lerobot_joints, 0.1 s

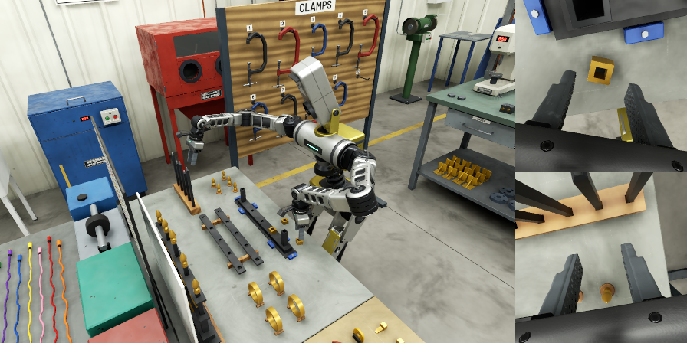R joints 75 71 -62 83 -100 83 11, 514 -469 186, 34 -1 -94, -1 -100 0, 40. L joints 103 45 -122 134 -99 67 63, 298 157 60, 0 0 -100, -42 -91 0, 50. Torso joints 389. Base. Camera 955 956 1019, -43 -73 -53, -85 53 -4
{"right_j1.pos": 74.9, "right_j2.pos": 70.9, "right_j3.pos": -62.4, "right_j4.pos": 82.9, "right_j5.pos": -100.4, "right_j6.pos": 83.1, "right_j7.pos": 10.6, "right_grip.pos": 36, "left_j1.pos": 102.9, "left_j2.pos": 45.2, "left_j3.pos": -121.9, "left_j4.pos": 133.7, "left_j5.pos": -99.3, "left_j6.pos": 67.4, "left_j7.pos": 63.3, "left_grip.pos": 45, "t1.pos": 389.3, "forward.pos": 0.0, "left.pos": 0.0, "turn_left.pos": 0.0}

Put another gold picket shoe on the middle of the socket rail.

{"right_j1.pos": 74.9, "right_j2.pos": 70.9, "right_j3.pos": -62.4, "right_j4.pos": 82.9, "right_j5.pos": -100.4, "right_j6.pos": 83.1, "right_j7.pos": 10.6, "right_grip.pos": 36, "left_j1.pos": 100.7, "left_j2.pos": 44.7, "left_j3.pos": -122.8, "left_j4.pos": 132.6, "left_j5.pos": -101.9, "left_j6.pos": 66.3, "left_j7.pos": 63.7, "left_grip.pos": 45, "t1.pos": 389.2, "forward.pos": -0.2, "left.pos": 0.0, "turn_left.pos": 0.0}
